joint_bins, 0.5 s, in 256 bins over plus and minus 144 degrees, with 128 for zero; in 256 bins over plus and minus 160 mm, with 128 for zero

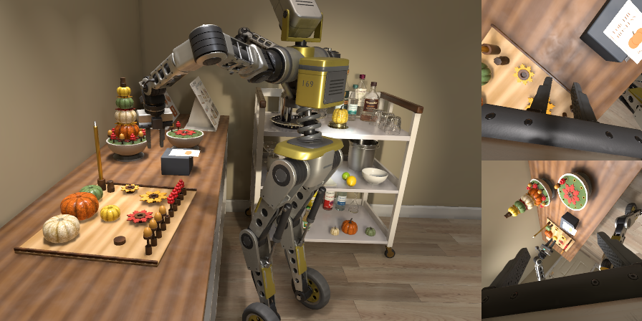R joints 87 26 -57 53 -65 96 -134, 557 -97 395, -12 75 -65, -26 -65 -71, 110. L joints 55 115 -80 118 97 -52 -20, 260 489 163, 18 -8 -98, -36 -93 1, 32. Torso joints 438. Base. Camera -742 1089 520, 66 -67 -34, -71 -71 4

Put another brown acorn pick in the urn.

128 128 128 128 128 128 128 255 131 140 114 123 138 134 106 74 128 128 128 128
